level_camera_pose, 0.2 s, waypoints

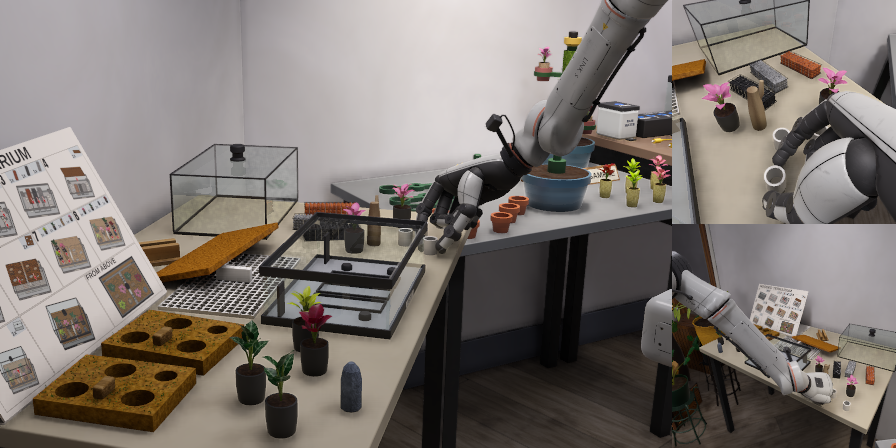R 181 502 1510, -45 82 -36, -51 9 85, 11, tips 21 41 177, 30 94 178, 8 52 100, -13 48 93, -28 48 86. Base. Camera 526, 0 30 95, 100 0 0
R545625628455582464449509585011t500500500i500500500m500500500r500500500l500500500 B500500500

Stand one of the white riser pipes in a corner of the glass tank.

R545625628456582463447509585005t500505500i500498500r499500501l501500500
